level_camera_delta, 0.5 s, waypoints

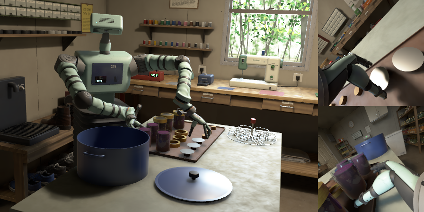R -61 528 1673, 79 34 -51, -55 0 -84, 81, tips 13 -9 104, 20 89 104, 5 89 105. L 225 522 1634, 0 100 0, -98 0 21, 77, tips 13 6 105, 20 -83 106, 6 -85 105. Base. Camera 571, 1 23 97, 100 -5 0

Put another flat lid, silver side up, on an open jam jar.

R500500500500500500500t500500500i500500501m500501500 L500519500500500500492t500496500i500506499m500505500 B500500500
